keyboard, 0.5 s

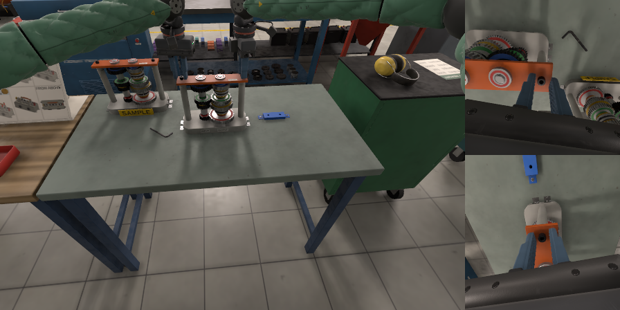R 36 362 745, 0 100 0, 21 0 -98, 23. L -176 361 726, 0 100 0, -100 0 9, 23. Base. Head -6 45. Camera 576, 0 72 69, 100 0 0

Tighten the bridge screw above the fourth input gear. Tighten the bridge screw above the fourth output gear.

R> d1 q60 L> q59
